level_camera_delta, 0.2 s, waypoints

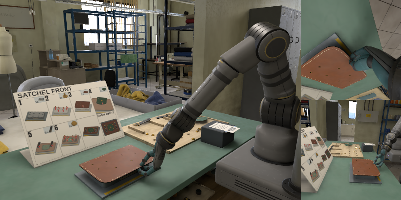R -37 393 717, -82 35 45, 11 87 -48, 0, tips 14 52 96, 21 57 107, 4 65 104. Base. Camera 450, 0 24 97, 100 1 0

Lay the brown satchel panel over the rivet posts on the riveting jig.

R499501499500500500500t505519483i497480494m500494498 B500500500
